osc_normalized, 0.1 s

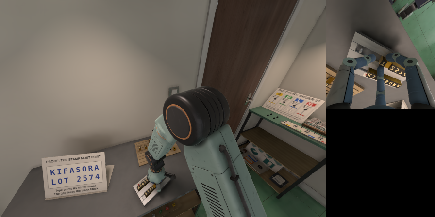R 353 98 38, -1 -1 -100, -35 94 0, 28, tips 0 -22 147, 19 11 146, -19 11 146. Base. Camera 54 178 726, 80 -31 -52, -36 -93 0

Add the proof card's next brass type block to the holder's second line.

[0.000, 0.000, 0.016, 0.000, 0.000, 0.000, 0.60, 0.000, 0.000, 0.000, 0.000, 0.000, 0.000, 0.000, 0.000, 0.000, 0.000, 0.000, 0.000]
